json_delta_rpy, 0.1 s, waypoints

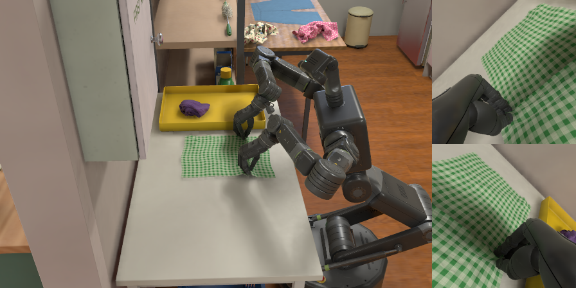R 448 8 905, 1 0 -100, 98 19 1, 0, tips 12 37 125, 24 48 125, 2 51 126, -13 47 121, -28 49 109. L 425 223 905, 1 0 -100, -100 -2 -1, 0, tips 15 -38 124, 19 -50 125, 4 -49 125, -12 -47 121, -28 -49 109. Base. Camera 432 1618 1976, 7 -82 -57, -100 -7 -2

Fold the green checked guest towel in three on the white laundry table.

{"right": {"position": {"x": 4.7, "y": -0.4, "z": 84.6}, "rotation": {"roll": 0.0, "pitch": -0.1, "yaw": 0.0}, "thumb": {"thumb_x": 6.8, "thumb_y": 31.0, "thumb_z": -13.3}, "index": {"index_x": -5.6, "index_y": -13.3, "index_z": -6.3}, "middle": {"middle_x": 1.9, "middle_y": -9.6, "middle_z": -4.8}, "ring": {"ring_x": 0.0, "ring_y": -0.1, "ring_z": 0.0}, "little": {"little_x": 0.3, "little_y": 0.3, "little_z": -0.1}}, "left": {"position": {"x": 4.9, "y": 1.5, "z": 84.0}, "rotation": {"roll": 0.1, "pitch": -0.1, "yaw": 0.0}, "thumb": {"thumb_x": 3.5, "thumb_y": -28.6, "thumb_z": -13.2}, "index": {"index_x": 0.1, "index_y": 17.3, "index_z": -8.0}, "middle": {"middle_x": 0.4, "middle_y": 6.4, "middle_z": -3.7}, "ring": {"ring_x": 0.0, "ring_y": -0.8, "ring_z": -0.1}, "little": {"little_x": 0.1, "little_y": 0.0, "little_z": 0.0}}, "base": {"forward": -0.1, "left": 0.1, "turn_left": 0.0}}
